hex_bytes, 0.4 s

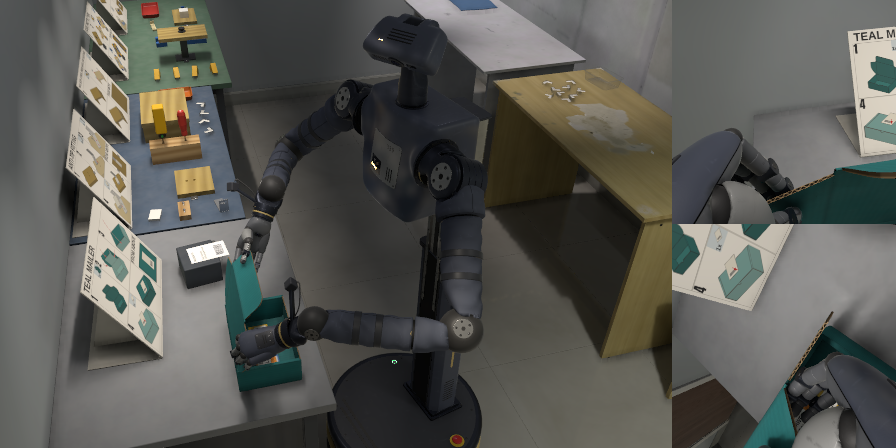R -249 1087 1321, -7 19 -98, -43 88 20, 35, tips 19 22 125, 19 71 125, 4 73 125, -12 74 122, -28 76 109. L -220 1146 1088, -35 82 45, 90 16 41, 0, tips 15 -37 124, 20 -50 125, 4 -52 124, -13 -53 122, -28 -49 109. Base. Camera 1327, 0 59 81, 100 1 0

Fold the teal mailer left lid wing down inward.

78482F7F4812910492A227D181D7F08197E47F78007E27FF8007ED80080C7E68007FA80E7FF80F814817FFF800800800800800800800800800800800800800800800800800800
